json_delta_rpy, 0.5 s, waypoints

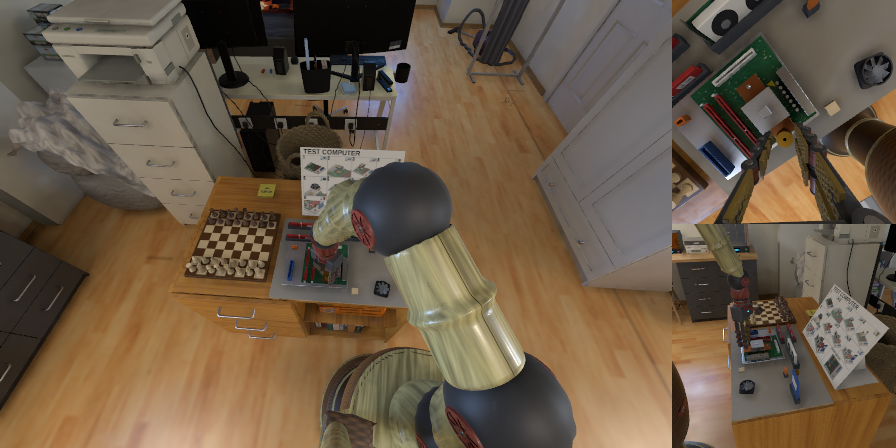R 395 301 89, 0 0 -100, -46 -89 0, 34. Camera 46 209 964, 54 10 -84, 18 -98 0

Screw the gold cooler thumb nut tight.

{"arm": {"position": {"x": 0.1, "y": 0.5, "z": 0.5}, "rotation": {"roll": 0.4, "pitch": 0.0, "yaw": 43.2}, "grip": 0.12}}
